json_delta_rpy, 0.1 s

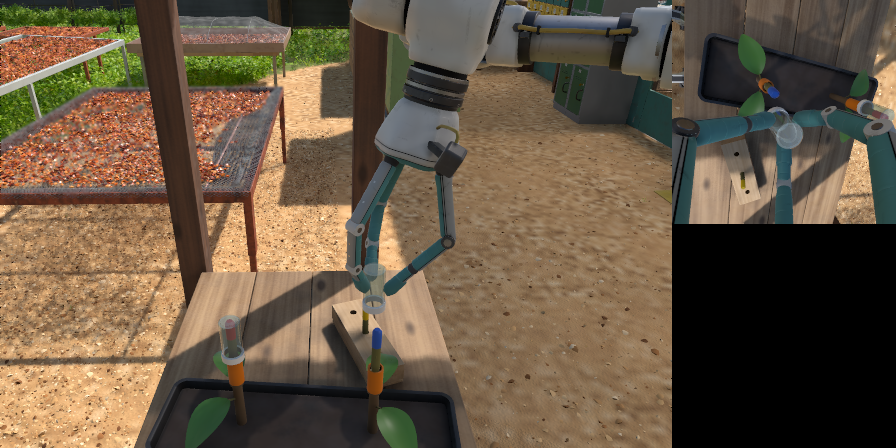R 517 -82 1066, 24 7 -97, 89 -42 19, 21, tips 0 -16 199, 15 8 199, -15 9 199. Base. Camera 595 392 1390, -6 -88 -47, -100 7 0

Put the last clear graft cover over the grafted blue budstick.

{"arm": {"position": {"x": -0.7, "y": 7.5, "z": 0.0}, "rotation": {"roll": 0.4, "pitch": -0.5, "yaw": 0.0}, "grip": 0.04}}
